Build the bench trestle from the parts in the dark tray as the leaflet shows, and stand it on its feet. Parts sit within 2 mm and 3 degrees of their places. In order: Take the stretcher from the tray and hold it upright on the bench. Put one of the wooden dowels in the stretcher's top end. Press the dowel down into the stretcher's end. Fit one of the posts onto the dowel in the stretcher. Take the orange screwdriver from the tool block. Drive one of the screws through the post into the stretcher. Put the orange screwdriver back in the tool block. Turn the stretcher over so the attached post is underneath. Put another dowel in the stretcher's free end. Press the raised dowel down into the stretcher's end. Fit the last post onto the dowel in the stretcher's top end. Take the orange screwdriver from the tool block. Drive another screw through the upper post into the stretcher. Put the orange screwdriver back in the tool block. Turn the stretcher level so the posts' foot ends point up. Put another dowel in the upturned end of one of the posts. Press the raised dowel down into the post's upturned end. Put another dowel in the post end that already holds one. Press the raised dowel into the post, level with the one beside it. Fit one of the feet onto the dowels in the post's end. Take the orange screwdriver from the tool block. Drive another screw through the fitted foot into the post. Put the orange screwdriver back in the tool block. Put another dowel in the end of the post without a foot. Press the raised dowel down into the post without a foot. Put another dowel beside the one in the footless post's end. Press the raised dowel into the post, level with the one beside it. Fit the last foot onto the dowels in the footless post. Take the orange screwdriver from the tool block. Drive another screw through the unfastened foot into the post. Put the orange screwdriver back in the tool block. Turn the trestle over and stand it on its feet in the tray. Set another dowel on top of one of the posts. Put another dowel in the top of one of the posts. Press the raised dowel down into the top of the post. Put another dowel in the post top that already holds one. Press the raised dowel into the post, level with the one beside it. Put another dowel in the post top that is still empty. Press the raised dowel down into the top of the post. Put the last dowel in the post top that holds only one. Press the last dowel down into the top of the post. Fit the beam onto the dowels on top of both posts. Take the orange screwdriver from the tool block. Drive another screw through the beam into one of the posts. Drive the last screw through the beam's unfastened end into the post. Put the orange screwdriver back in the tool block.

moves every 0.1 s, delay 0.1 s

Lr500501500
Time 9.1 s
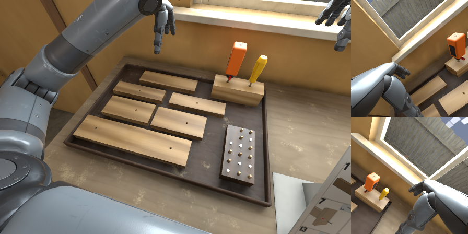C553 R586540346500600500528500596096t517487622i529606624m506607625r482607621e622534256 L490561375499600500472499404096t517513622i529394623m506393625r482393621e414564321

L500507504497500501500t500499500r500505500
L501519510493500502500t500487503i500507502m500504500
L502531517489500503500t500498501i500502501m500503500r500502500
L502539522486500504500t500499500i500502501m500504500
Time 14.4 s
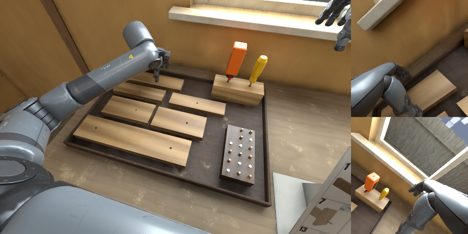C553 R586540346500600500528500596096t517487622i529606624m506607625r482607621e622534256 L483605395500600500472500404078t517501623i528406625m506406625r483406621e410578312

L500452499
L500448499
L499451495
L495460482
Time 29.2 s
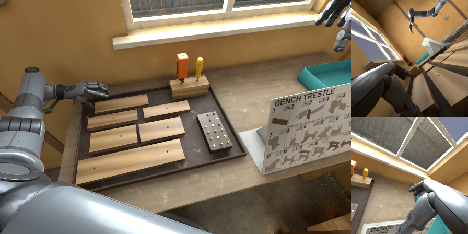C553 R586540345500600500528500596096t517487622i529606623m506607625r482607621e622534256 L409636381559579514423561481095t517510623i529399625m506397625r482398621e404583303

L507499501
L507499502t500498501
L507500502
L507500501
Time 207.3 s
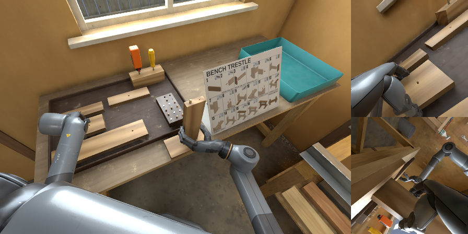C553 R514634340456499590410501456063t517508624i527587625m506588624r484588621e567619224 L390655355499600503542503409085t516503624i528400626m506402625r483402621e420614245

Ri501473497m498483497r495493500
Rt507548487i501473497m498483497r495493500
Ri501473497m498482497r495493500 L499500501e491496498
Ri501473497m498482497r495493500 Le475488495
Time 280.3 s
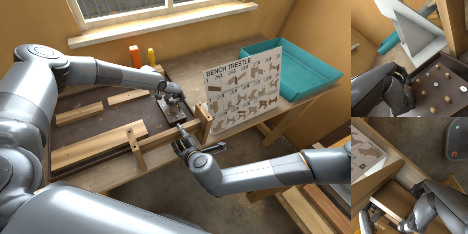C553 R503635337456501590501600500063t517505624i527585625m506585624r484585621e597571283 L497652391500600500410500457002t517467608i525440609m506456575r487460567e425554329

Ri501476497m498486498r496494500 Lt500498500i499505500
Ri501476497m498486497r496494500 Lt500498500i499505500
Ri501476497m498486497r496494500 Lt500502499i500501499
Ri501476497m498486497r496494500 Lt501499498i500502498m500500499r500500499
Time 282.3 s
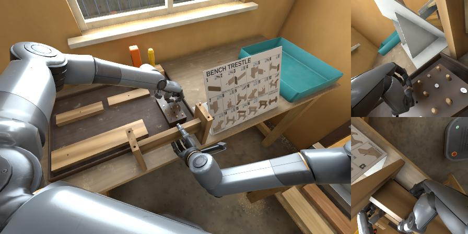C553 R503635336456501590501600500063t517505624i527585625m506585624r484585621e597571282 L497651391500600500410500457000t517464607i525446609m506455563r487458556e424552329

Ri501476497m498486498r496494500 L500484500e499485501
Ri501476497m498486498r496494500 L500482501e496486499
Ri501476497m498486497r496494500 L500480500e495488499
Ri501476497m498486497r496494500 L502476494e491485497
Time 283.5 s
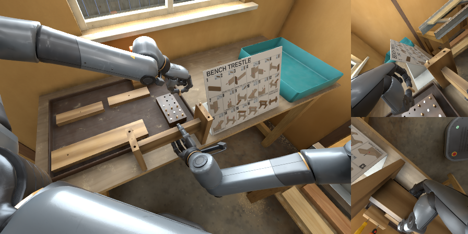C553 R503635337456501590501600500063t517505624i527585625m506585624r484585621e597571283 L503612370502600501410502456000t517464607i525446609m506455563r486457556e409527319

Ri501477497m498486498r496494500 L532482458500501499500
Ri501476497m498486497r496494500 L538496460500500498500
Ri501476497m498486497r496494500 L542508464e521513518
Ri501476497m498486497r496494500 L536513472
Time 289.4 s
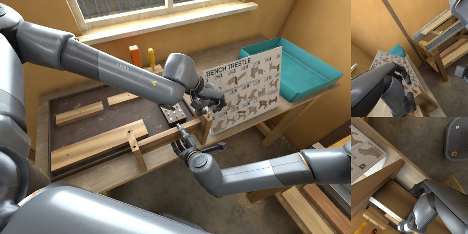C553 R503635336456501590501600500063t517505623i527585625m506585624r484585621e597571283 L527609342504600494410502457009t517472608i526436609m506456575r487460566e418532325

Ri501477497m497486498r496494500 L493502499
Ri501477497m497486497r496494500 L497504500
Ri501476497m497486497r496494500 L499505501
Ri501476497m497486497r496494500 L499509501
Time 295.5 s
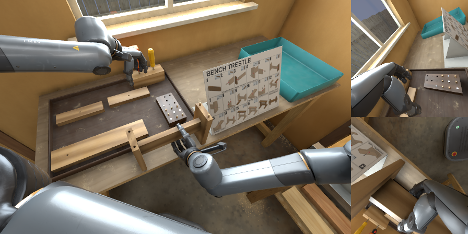C553 R503635337456501590501600500063t517505624i527584625m506584625r484585621e597571283 L460598378504600498467499406067t517495624i527412625m506411625r484410621e389524295

Ri501477497m497487498r496494499 L469506526501468502500
Ri501477497m497487498r496494499 L468513527500469502500e509502516
Ri501477497m497487498r496494500 L468521529500469502500e512504521
Ri501477497m497486497r496494500 L472532530501473502500e515509525
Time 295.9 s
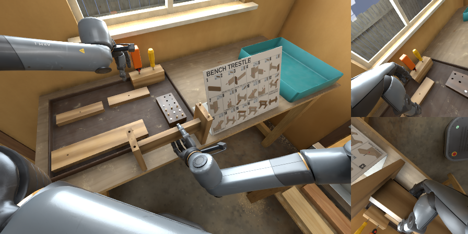C553 R503636337456501590501600500063t517505624i527584625m506585625r484585621e597571283 L447601388502600499508499400067t517495624i527412625m506411625r484410621e391525299

Ri501477497m497486497r496494500 L476544529501479501500
Ri501477497m497487498r496494500 L483553525500487501500
Ri501477497m497487498r496494500 L490557520500494501500
Ri501477497m497487498r496494500 L495559517
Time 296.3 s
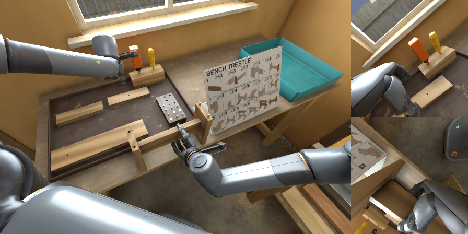C553 R503635336456501590501600500063t517505624i527584625m506584624r484585621e597571283 L436617399500600499539499408067t517495624i527412625m506411625r484410621e397531310

Ri501477497m497487498r496494500 L496559516501500500500e519529521
Ri501477497m497486498r496494500 L498548512e515524515
Ri501477497m497486497r496494500 L500533508e511519510
Ri501477497m497487497r496494500 L500519505e507512506
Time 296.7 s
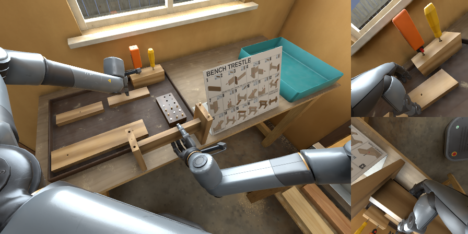C553 R503636336456501590501600500063t517505624i527584625m506585625r484585621e597571282 L434642406500600499541499409067t517495624i527412625m506411625r484410621e405542318

Ri501477497m497487497r496494500 L500510502
Ri501477497m497487498r496494500
Ri501477497m497487498r496494500
Ri501477497m497487498r496494499
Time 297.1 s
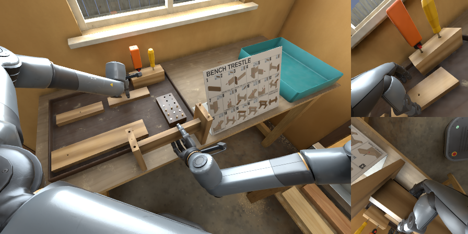C553 R503636337456501590501600500063t517505624i527584625m506585624r484585621e597571283 L433646407500600500541500409067t517495624i527412625m506411625r484410621e407545320

Ri501477497m497486498r496494499
Ri501477497m497486498r496494500
Ri501477497m497487498r496494500
Ri501477497m497487497r496494500
Ri501477497m497486497r496494500 L502505500
Ri501477497m497486498r496494500 L503511499
Ri501477497m497487498r496494500 L503516499
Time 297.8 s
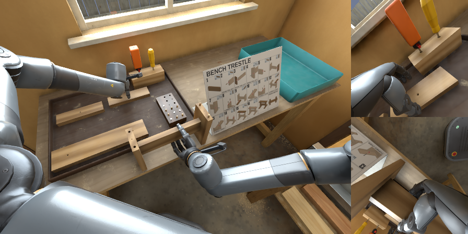C553 R503636337456501590501600500063t517505624i527584625m506584624r484585621e597571283 L434647406500600500540500409067t517495624i527412625m506411625r484410621e407546320

Ri501477497m497487498r496494500 L501519500
Ri501477497m497486497r496494500 L500519501
Ri501477497m497486497r496494500 L500518501
Ri501477497m497487498r496494500 L500513500
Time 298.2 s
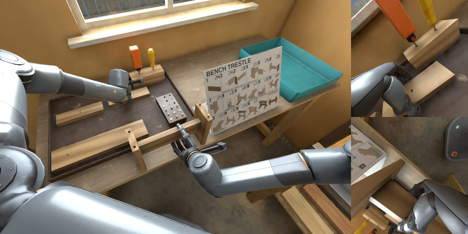C553 R503636337456501590501600500063t517505624i527584625m506584624r484585621e597571283 L434655406500600500541500409067t517495624i527412625m506411625r484410621e409551321

Ri501477497m497487498r496494500 L500507500
Ri501477497m497487498r496494500 L500503501
Ri501477497m497486498r496494499 L500502501
Ri501477496m497486497r496494499
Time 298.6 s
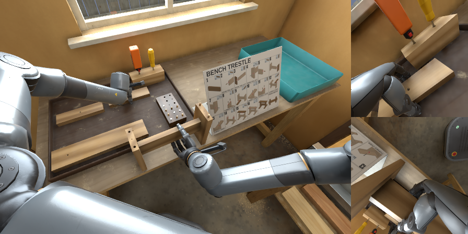C553 R503636337456501590501600500063t517505624i527584625m506585625r484585621e597571283 L434657406500600500540500409068t517496624i527412625m506411625r484410621e410553321

Ri501477497m497486497r496494500 Lt500497500i500501500m500501500r500504500
Ri501477497m497486497r496494500 Lt501481499i499509500m500506500r501506500
Ri501477497m497487498r496494500 Lt502464495i499519499m500511499
Ri501477497m497487498r496494500 Lt504452487i498527496m500516498r500505500
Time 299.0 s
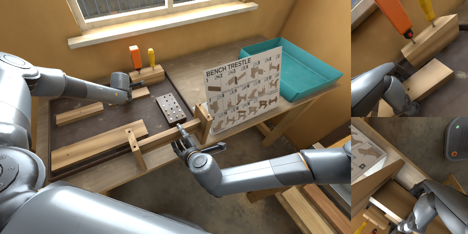C553 R503636337456501590501600500063t517505624i527584625m506584624r484585621e597571283 L434657406500600500540500409057t517489624i527416625m506414625r484415621e410553321

Ri501477497m497487498r496494500 Li498526495m500514497r501507499
Ri501477497m497487497r496494500 Lt505455485i498530494m500517497
Ri501477497m497487497r496494500 Lr501508499
Ri501477497m497487498r496494500
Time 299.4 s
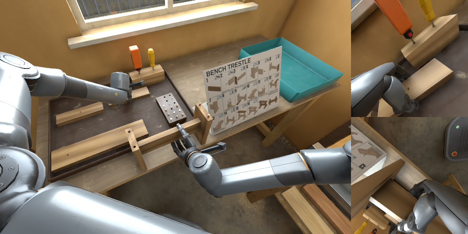C553 R503636337456501590501600500063t517505624i527584625m506584624r484585621e597571283 L434657406500600499540500409053t516486624i527417625m506416624r484416621e410553321

Ri501477497m497487498r496494500 Lt505454484
Ri501477497m497487498r496494500
Ri501477497m497487498r496494500
Ri501477497m497487498r496494500
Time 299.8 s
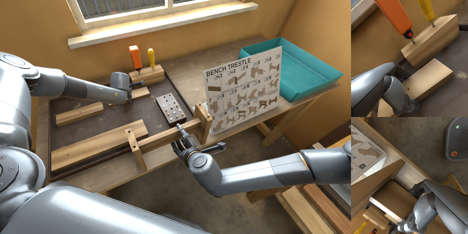C553 R503636337456501590501600500063t517505624i527584625m506585624r484585621e597571283 L434657406500600500540500409053t516487624i527417625m506416625r484416621e410553321

Ri501477497m497487498r496494499
Ri501477497m497486498r496494499 L499500501
Ri501477497m497486497r496494500 L499497501
Ri501477497m497487497r496494500 L500492501
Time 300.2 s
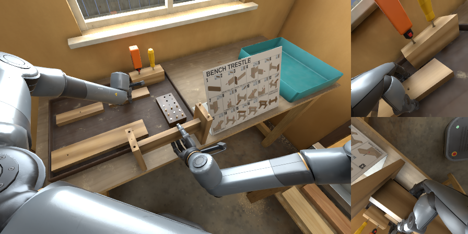C553 R503636337456501590501600500063t517504624i527584625m506584624r484585621e597571283 L434657406500600500540500409053t516487624i527417625m506416625r484416621e410553321

Ri501477497m497487498r496494500 L501486501
Ri501477497m497487498r496494500 L501479500e495484498
Ri501477497m497487498r496494500 L499472501e493480496
Ri501477497m497487498r496494500 L505471497500502500500e491480494
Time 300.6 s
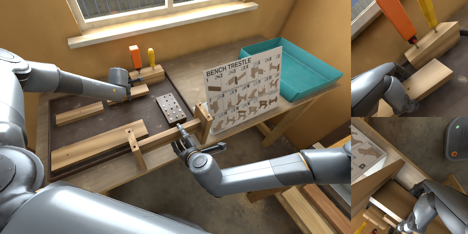C553 R503636336456501590501600500063t517504624i527584625m506584624r484585621e597571282 L435650406500600500540500409053t516487624i527417625m506416625r484416621e408549320

Ri501477497m497487498r496494500 L515475491500507500500e491484493
Ri501477497m497487498r496494500 L524476485500512500500e489484491
Ri501477497m497487498r496494500 L531472481499516500500e489481490
Ri501477497m497487498r496494500 L535469479499518500500e490480490
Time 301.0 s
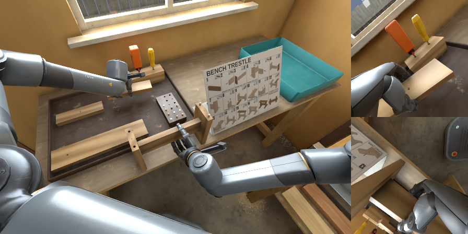C553 R503636336456501590501600500063t517505624i527584625m506585624r484585621e597571282 L442639401500600500529500404053t516487624i527417625m506416625r484416621e404542317

Ri501477497m497487497r496494500 L536469478499518500500e493481491
Ri501477497m497487497r496494499 L536468478500518500500
Ri501477497m497487498r496494499 L536468478499518500500
Ri501477497m497487498r496494500 L536466478499518500500
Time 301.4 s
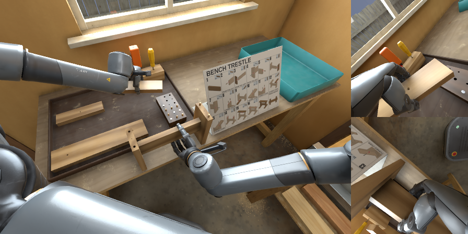C553 R503635336456501590501600500063t517504624i527584625m506584624r484584621e597571282 L457625391500600500502500400053t516487624i527417625m506416625r484416621e400534313

Ri501477497m497487498r496494500 L535467479499518500500
Ri501477497m497487498r496494500 L535467479499518500500
Ri501477497m497487498r496494500 L535466479499518500500
Ri501477497m497487498r496494500 L535465479500518500500e501484496
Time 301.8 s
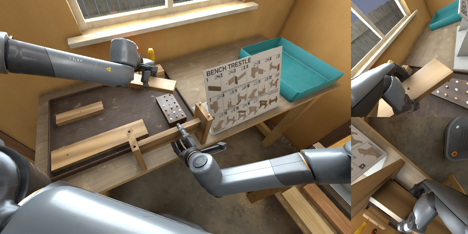C553 R503635336456501590501600500063t517504624i527584625m506584624r484585621e597571282 L473610382500600500475499403053t516487624i527417625m506416625r484416621e399528310

Ri501477497m497487498r496494500 L534466479500518500500e502484497
Ri501477497m497487498r496494500 L535468478499518500500e505486500
Ri501477497m497487498r496494500 L537472477499518500500e508488503
Ri501477497m497487498r496494500 L541476476499519500500e510489506
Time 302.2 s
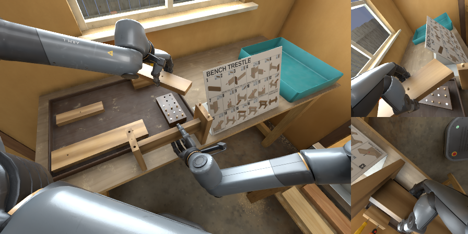C553 R503636337456501590501600500063t517504624i527584625m506584624r484585621e597571283 L488596373500600499449499414053t516487624i527417625m506417625r484416621e400522309

Ri501477497m497487498r496494500 L542483474499520500500e515491510
Ri501477497m497487498r496494500 L543490474500520500500e518493513
Ri501477497m497487498r496494500 L545498473500519500500e522495516
Ri501477497m497487498r496494499 L544505473499518500500e525498518
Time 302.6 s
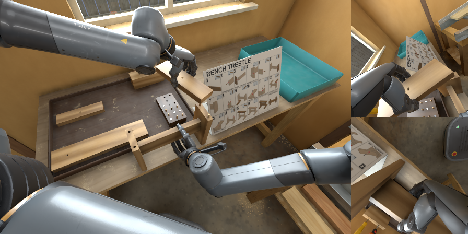C553 R503636336456501590501600500063t517505624i527584625m506584624r484585621e597571282 L504590363499600499429499430053t516487624i527417625m506417625r484416621e406518313

Ri501477497m497487498r496494499 L544508474500518500500t506454484e528500519
Ri501477497m497487498r496494500 L538508478500515499500e525501516
Ri501477497m497487498r496494500 L527506484500511499500
Ri501477497m497487497r496494500 L515503490500506499500
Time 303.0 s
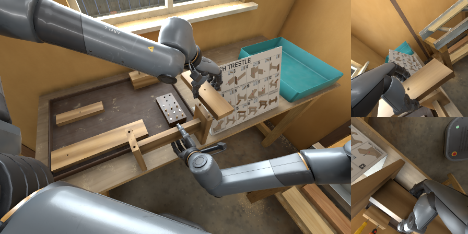C553 R502636336456501590501600500063t517504624i527584625m506584624r484585621e597571282 L524593351499600499412499452053t517487624i527417625m506417625r484416621e417518321

Ri501477497m497487497r496494500 L507502495499503500500
Ri501477497m497487498r496494500
Ri501477497m497487498r496494500 L501499501
Ri501477497m497487498r496494500 L500499501500500499500
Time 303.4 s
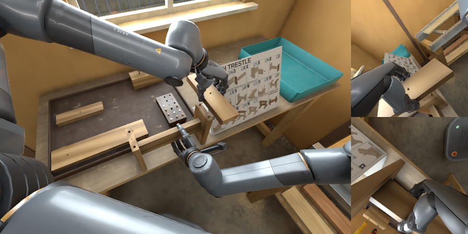C553 R503636336456501590501600500063t517504624i527584625m506584624r484585621e597571282 L527594348499600498410498456053t517487624i527417625m506417625r484416621e421518323

Ri501477497m497487498r496494500
Ri501477497m497487498r496494500
Ri501477497m497487498r496494500
Ri501477497m497487498r496494500
Ri501477497m497487498r496494500 L499505500
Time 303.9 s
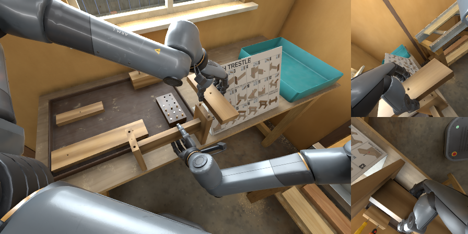C553 R503636336456501590501600500063t517504624i527584625m506584624r484585621e597571282 L527594349500600499410499456053t517487624i527417625m506417625r484416621e421518323

Ri501477497m497487498r496494499 L496514499
Ri501477497m497487498r496494499 L494520498500501500500
Ri501477497m497487498r496494500 L494521498
Ri501477497m497487498r496494500 L495518499499500499500
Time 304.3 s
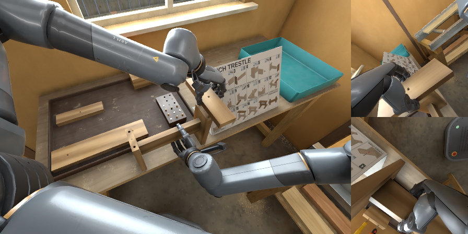C553 R503636337456501590501600500063t517504624i527584625m506584624r484585621e597571283 L526598348500600499410499456053t517487624i527417625m506417625r484416621e420521323

Ri501477497m497487498r496494500 L498514499
Ri501477497m497487498r496494500 L499510500
Ri501477497m497487498r496494500 L500506500
Ri501477497m497487498r496494500 L500503501
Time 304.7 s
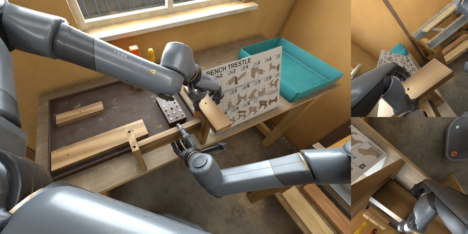C553 R503636336456501590501600500063t517504624i527584625m506584624r484585621e597571282 L524606347500600498410499457053t517487624i527417625m506417625r484416621e419525324

Ri501477497m497487498r496494500 L500502501
Ri501477497m497487498r496494500 L500502501
Ri501477497m497487498r496494500 L500502501
Ri501477497m497487498r496494500 L500503501
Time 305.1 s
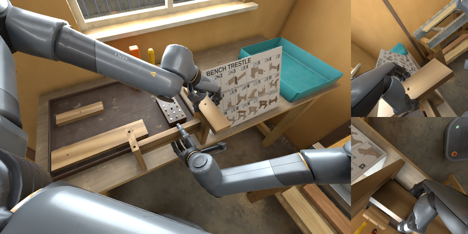C553 R503636336456501590501600500063t517504624i527584625m506584624r484585621e597571282 L524607347500600498410499457053t517487624i527417625m506417625r484416621e419526325

Ri501477497m497487498r496494500 L500504500
Ri501477497m497487498r496494499 L500505500
Ri501477497m497487498r496494499 L500505500
Ri501477497m497486498r496494500 L500505501
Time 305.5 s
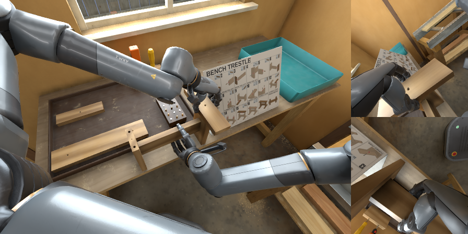C553 R503636337456501590501600500063t517505624i527584625m506585624r484585621e597571283 L525608347501600498410500457053t517487624i527417625m506417625r484416621e419527325

Ri501477497m497486498r496494500
Ri501477497m497487497r496494500
Ri501477497m497487497r496494500
Ri501477497m497487497r496494500
Ri501477497m497487498r496494500
Ri501477497m497487498r496494500
Ri501477497m497487498r496494500 L499505501
Ri501477497m497487498r496494500 L499507501
Ri501477497m497487498r496494500 L499508501
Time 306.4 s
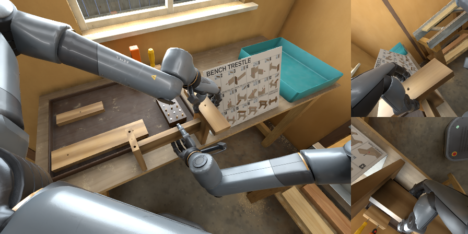C553 R503636337456501590501600500063t517505624i527584625m506584624r484585621e597571283 L525609348501600498410500457053t517487624i527417625m506417625r484417621e419527325

Ri501477497m497486498r496494500 L499510501
Ri501477497m497486497r496494500 L499512501
Ri501477497m497486497r496494499 L499512501
Ri501477497m497486497r496494499 L499512501e504504502
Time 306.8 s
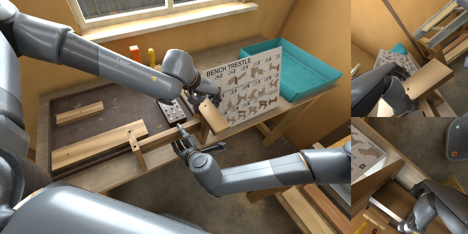C553 R503636337456501590501600500063t517505624i527584625m506585625r484585621e597571283 L525609348501600499410500457053t517487624i527418625m506417624r484417621e420528326

Ri501477497m497487498r496494500 L499512501e501503501
Ri501477497m497487498r496494500 Le500503501
Ri501477497m497487498r496494500 L499512501499500501500
Ri501477497m497486497r496494500
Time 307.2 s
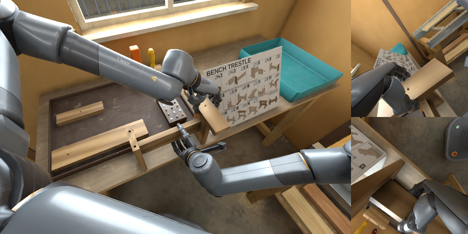C553 R503636337456501590501600500063t517505624i527584625m506585625r484585621e598571283 L525609348501600499410500457053t517487623i527418625m506417624r484417621e420528326

Ri501477497m497486497r496494500
Ri501477497m497486497r496494500
Ri501477497m497487498r496494500 L499509501
Ri501477497m497487498r496494500 L499503501
Ri501477497m497487498r496494500 L499501501t502475496i499514499m500508499r500503500
Ri501477497m497487498r496494500 Lt500501500i500501500m500501500r500501500
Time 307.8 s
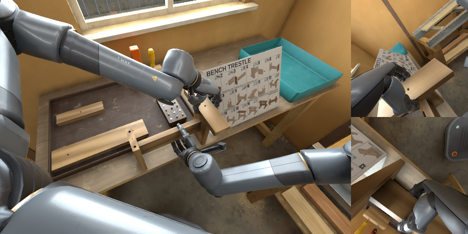C553 R503636337456501590501600500063t517504624i527584625m506584624r484585621e597571283 L525609348500600498410500457053t517487623i527418625m506417624r484417621e420527326

Ri501477497m497487498r496494500 Li500499500m500499500r500499500
Ri501477497m497487498r496494500 Lt500501500i500499500m500499500r500498500
Ri501477497m497486497r496494499 Lt500501500i500498500m500498500r500497500
Ri501477497m497486497r496494499 L499501500t500502500i500498500m500497500r500497500
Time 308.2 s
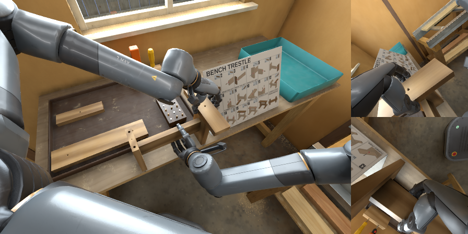C553 R503636336456501590501600500063t517505624i527584625m506585624r484585621e597571283 L525609347500600498410499457058t517490624i527415625m506415625r484415621e420527325

Ri501477497m497487498r496494500 Lt500509499i501492500m500491500r499492500
Ri501477497m497487498r496494500 Lt500508500i501490500m500491500r499492500
Ri501477497m497487498r496494500 Lt500505500i501494500m500495500r500496500
Ri501477497m497487498r496494500 Lt500500501i500500499m500501500r500501500
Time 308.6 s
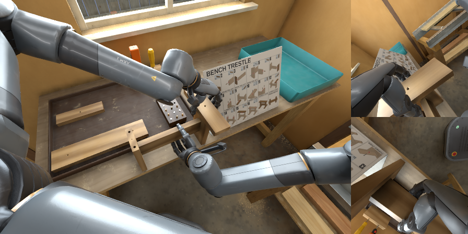C553 R503636336456501590501600500063t517505624i527584625m506584624r484585621e597571283 L524609347500600498410499457073t517497623i528408625m506408625r483408621e420527325

Ri501477497m497487498r496494500 L500497501t500499500i500504500m500503500r500503500
Ri501477497m497487498r496494500 L500492501t500499500m500503500
Ri501477497m497487498r496494500 L500487501t500499500i500502500
Ri501477497m497487498r496494500 L500484500
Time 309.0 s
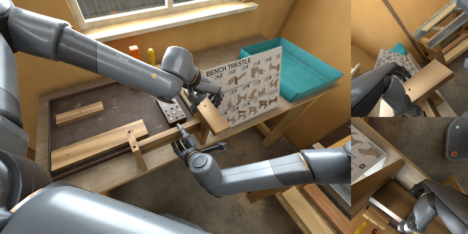C553 R503636336456501590501600500063t517505624i527584625m506584624r484585621e597571282 L524607347500600498410499457071t517497624i528409625m506409625r484410621e420526325

Ri501477497m497486497r496494500 L496486499
Ri501477497m497487497r496494500 L489492496501500500500
Ri501477497m497487498r496494500 L482497493
Ri501477497m497487498r496494500 L477500492501500500500
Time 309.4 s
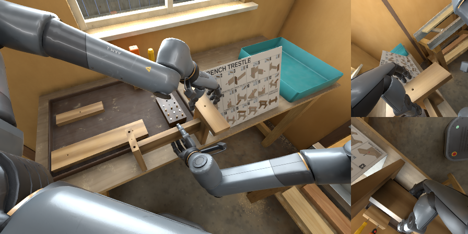C553 R503636336456501590501600500063t517504624i527584625m506584624r484585621e597571283 L522602346500600499410500457070t517497624i527410625m506410625r484410621e416523322

Ri501477497m497487498r496494500 L481503493501500501500
Ri501477497m497487498r496494499 L490506496
Ri501477497m497487498r496494499 L497508499
Ri501477497m497487498r496494500 L500509501
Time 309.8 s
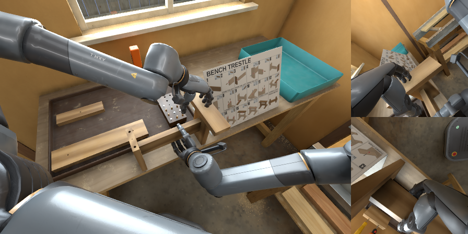C553 R503636337456501590501600500063t517505624i527584625m506584624r484585621e597571283 L515603343500600500410500457070t517497624i527410625m506410625r484410621e410523319

Ri501477497m497487498r496494500 L500509501
Ri501477497m497486497r496494500 L499511500
Ri501477497m497486497r496494500 L499513500
Ri501477497m497486497r496494500 L499516501m500499501
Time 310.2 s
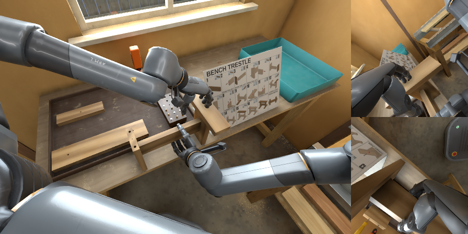C553 R503636337456501590501600500063t517505624i527584625m506585624r484585621e598571283 L516604344502600502410502457070t517497624i527410624m506411624r484410621e410525319

Ri501477497m497487498r496494500 L499518501
Ri501477497m497487498r496494500 L499520501
Ri501477497m497486498r496494500 L499522501m500497502
Ri501477497m497486497r496494500 L499524501i500499501
